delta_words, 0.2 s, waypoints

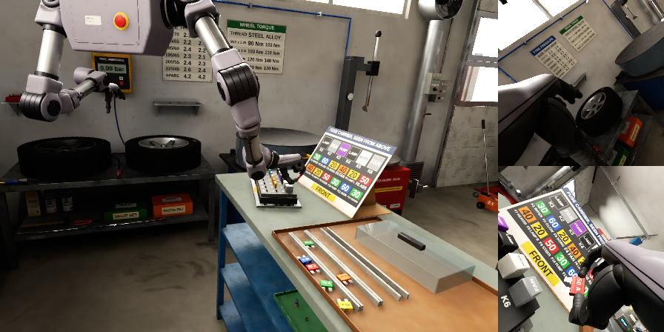R 215 385 1129, 62 79 4, 67 -55 50, 14, tips 16 26 108, 22 64 110, 5 45 62, -12 43 56, -28 40 51. L -627 198 1536, 0 88 48, -24 46 -85, 96, tips 15 12 123, 26 -105 124, 5 -106 125, -16 -106 122, -40 -102 103. Base. Camera 508, 2 29 96, 100 -5 0

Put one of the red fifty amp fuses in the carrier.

R left 16 up 5 away 5 tipnear 5 ccw 7 tipright 5 close 14t502515495i499486493m500500500r500500501l500500501 L right 0 B500500500
